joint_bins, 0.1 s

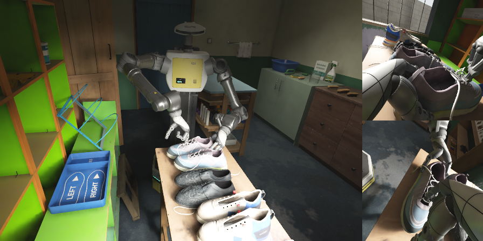R joints 92 41 -106 73 -60 50 131, 649 -85 297, 4 -36 -93, 7 93 -35, 61, tips 10 0 134, 16 106 135, 7 47 80, -11 43 71. L joints 20 28 -30 108 35 -47 64, 647 78 237, 6 -77 -63, -100 -7 -2, 66, tips 12 -7 134, 28 -89 135, 9 -90 135, -10 -93 131. Torso joints 685. Base. Camera 1611 -124 869, -90 6 -43, 4 100 5

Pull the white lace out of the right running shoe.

135 120 122 124 125 136 135 143 128 128 128 128 128 128 128 128 128 128 128 128 128 128 128 128 128 128 128 126 128 128 128 128 128 128 128 128 128 128 128 128 128 128 128 128
